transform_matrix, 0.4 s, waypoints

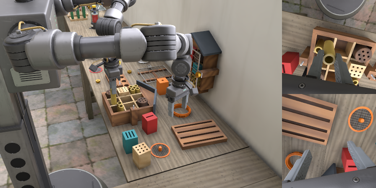R 581 -198 948, 0 0 -100, -87 -49 0, 74. L 337 -14 970, 0 0 -100, -11 99 0, 23. Base. Camera 231 -1013 1585, 19 82 -54, 97 -23 0
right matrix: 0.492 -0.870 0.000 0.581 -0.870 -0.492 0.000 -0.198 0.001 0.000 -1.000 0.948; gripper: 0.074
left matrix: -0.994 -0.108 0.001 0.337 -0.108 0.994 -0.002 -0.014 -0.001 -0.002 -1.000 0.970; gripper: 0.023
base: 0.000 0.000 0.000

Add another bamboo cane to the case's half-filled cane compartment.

right matrix: 0.492 -0.870 0.000 0.581 -0.870 -0.492 -0.001 -0.197 0.001 0.000 -1.000 0.948
left matrix: -0.994 -0.108 0.000 0.337 -0.108 0.994 -0.001 -0.013 0.000 -0.001 -1.000 0.930; gripper: 0.000
